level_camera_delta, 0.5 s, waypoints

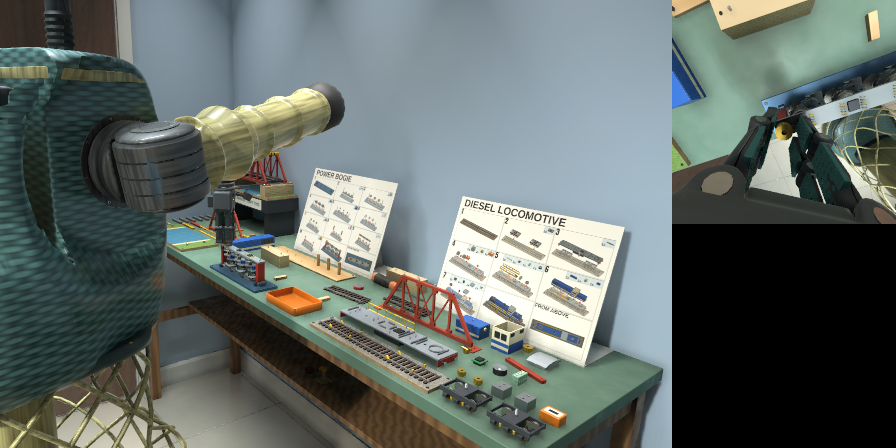R -335 424 1632, 1 100 0, 2 0 -100, 27. Base. Camera 529, 1 22 97, 100 -3 0

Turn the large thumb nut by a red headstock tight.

R499500500499382500500 B500500500
